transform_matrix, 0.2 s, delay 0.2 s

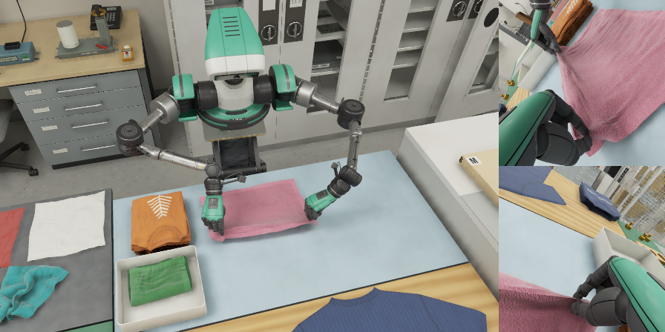R 591 -131 862, 19 7 -98, 95 -26 17, 0, tips 15 40 125, 19 56 127, 6 45 63, -10 43 56, -22 42 51. L 589 213 860, 16 -7 -98, 3 100 -6, 0, tips 16 -41 123, 16 -57 125, 7 -45 63, -10 -43 56, -22 -42 51. Base. Camera 1465 -171 2077, -69 12 -71, 17 99 -1
right matrix: 0.246 0.950 0.191 0.591 0.962 -0.263 0.067 -0.131 0.114 0.167 -0.979 0.862; gripper: 0.000; thumb: 0.015 0.040 0.125; index: 0.019 0.056 0.127; middle: 0.006 0.045 0.063; ring: -0.010 0.043 0.056; little: -0.022 0.042 0.051
left matrix: -0.986 0.029 0.164 0.589 0.018 0.998 -0.067 0.213 -0.166 -0.063 -0.984 0.860; gripper: 0.000; thumb: 0.016 -0.041 0.123; index: 0.016 -0.057 0.125; middle: 0.007 -0.045 0.063; ring: -0.010 -0.043 0.056; little: -0.022 -0.042 0.051
base: 0.000 0.000 0.000

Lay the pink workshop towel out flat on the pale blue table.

right matrix: 0.267 0.939 0.215 0.617 0.958 -0.283 0.047 -0.131 0.105 0.194 -0.975 0.834; thumb: 0.017 0.060 0.118; index: 0.020 0.036 0.119; ring: -0.010 0.044 0.056; little: -0.021 0.041 0.052
left matrix: -0.980 0.056 0.192 0.615 0.044 0.997 -0.065 0.215 -0.195 -0.055 -0.979 0.833; thumb: 0.017 -0.052 0.119; index: 0.018 -0.043 0.119; little: -0.021 -0.041 0.052
